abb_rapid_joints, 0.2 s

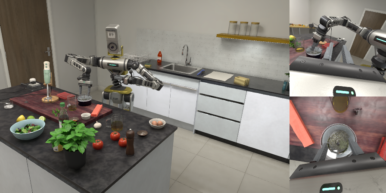R joints 106 29 -108 96 -94 71 68, 516 -104 121, 31 0 -95, 0 -100 0, 66. L joints 17 56 -13 117 -32 59 -69, 360 134 258, 0 -99 10, -100 0 1, 28. Torso joints 473. Base. Camera 2197 851 831, -91 -22 -36, -25 97 3
T_ROB_R: MoveAbsJ [106.0,29.1,-108.1,96.3,-94.0,71.0,68.3], vmax, fine, tool0;
T_ROB_R: g_MoveTo 66.2;
T_ROB_L: MoveAbsJ [17.3,56.1,-12.6,117.0,-32.3,58.7,-69.3], vmax, fine, tool0;
T_ROB_L: g_MoveTo 28.0;
Set_torso [473.4];
Set_base [0.0,0.0,0.0];

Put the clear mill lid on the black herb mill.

T_ROB_R: MoveAbsJ [104.2,28.5,-109.1,95.4,-94.7,70.0,68.0], vmax, fine, tool0;
T_ROB_R: g_MoveTo 56.3;
T_ROB_L: MoveAbsJ [18.1,55.8,-13.3,116.4,-32.6,58.9,-69.2], vmax, fine, tool0;
Set_torso [472.3];
